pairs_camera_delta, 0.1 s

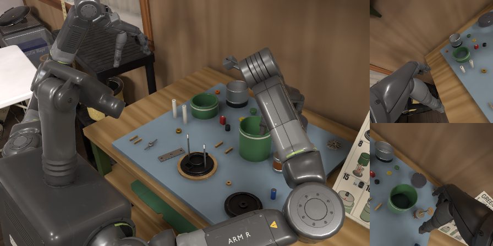R 233 -5 953, 6 81 59, 74 -43 52, 65, tips 15 -9 124, 15 98 125, 6 43 74, -10 40 66, -22 39 59. L -165 -207 1177, 6 81 58, -74 43 -52, 96, tips 15 12 123, 21 -106 124, 4 -106 125, -13 -107 122, -28 -104 102. Base. Camera 745, -6 -81 -59

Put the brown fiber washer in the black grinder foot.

R: position x=+16 y=+12 z=+3 rotation rx=-0.1 ry=+0.0 rz=+0.1 grip=-16 thumb thumb_x=+0 thumb_y=+11 thumb_z=+1 index index_x=+0 index_y=-13 index_z=-8 middle middle_x=+0 middle_y=+1 middle_z=+0 little little_x=+0 little_y=+0 little_z=+0 | L: position x=+0 y=+0 z=+0 | base forward=+0 left=+0 turn_left=+0.0
